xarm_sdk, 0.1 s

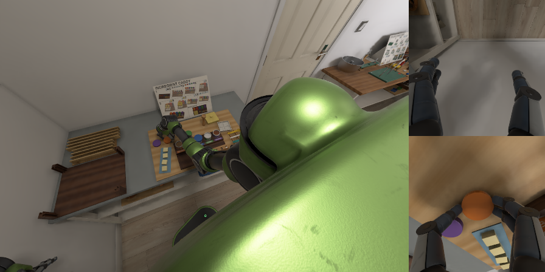R 671 -245 29, 0 0 -100, -86 -52 0, 52, tips 0 -35 146, 12 34 147, -12 35 147. L 407 530 84, 11 8 -99, -86 50 -6, 126, tips 0 75 145, 12 -74 147, -12 -74 147. Base. Head -45 55. Camera 85 -50 871, 40 -40 -82, -70 -71 0
right.set_servo_cartesian([671.0, -245.2, 28.8, 179.9, -0.2, -58.8])
right.set_gripper_position(352)
right.move_thumb(0.0, -34.7, 145.6)
right.move_index(11.5, 34.4, 146.7)
right.move_middle(-11.5, 34.8, 146.6)
left.set_servo_cartesian([406.8, 529.9, 83.8, -176.7, 7.2, -119.7])
left.set_gripper_position(850)
left.move_thumb(0.0, 75.2, 145.4)
left.move_index(11.5, -74.1, 146.5)
left.move_middle(-11.5, -74.1, 146.5)
base.move(0.0, 0.0, 0.0)
head.move(-44.7, 55.2)

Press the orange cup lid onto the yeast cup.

right.set_servo_cartesian([670.9, -245.3, 28.3, 179.9, -0.2, -58.8])
right.set_gripper_position(237)
right.move_thumb(0.0, -2.7, 133.6)
right.move_index(11.5, 9.4, 139.7)
right.move_middle(-11.5, 8.8, 139.6)
left.set_servo_cartesian([406.8, 529.8, 83.9, -176.7, 7.3, -119.7])
